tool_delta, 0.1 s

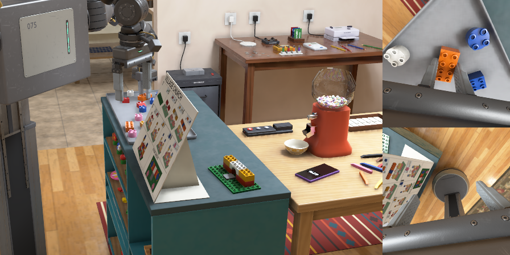R -144 441 1413, 0 100 0, -51 0 -86, 110. L -197 780 2430, 0 100 0, 82 0 -57, 31. Base. Camera 803, 1 36 93, 100 -2 0

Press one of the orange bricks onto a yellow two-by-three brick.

R500500500 L500501500500500500470 B500500500
